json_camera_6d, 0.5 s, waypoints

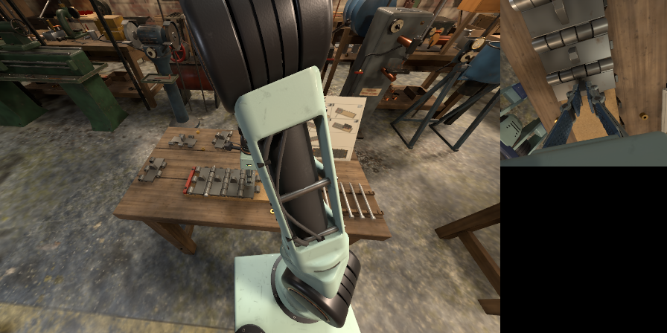R -2 56 702, -1 64 77, 8 -77 64, 13. Base. Camera 641, 0 -64 -77
{"arm": {"position": [-0.002, 0.056, 0.702], "rotation": [-0.997, -0.070, 0.041, 0.080, -0.767, 0.637], "gripper": 0.013}, "base": [0.000, 0.000, 0.000]}

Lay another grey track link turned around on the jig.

{"arm": {"position": [-0.002, 0.055, 0.702], "rotation": [-0.997, -0.070, 0.041, 0.080, -0.767, 0.637], "gripper": 0.030}, "base": [0.000, 0.000, 0.000]}
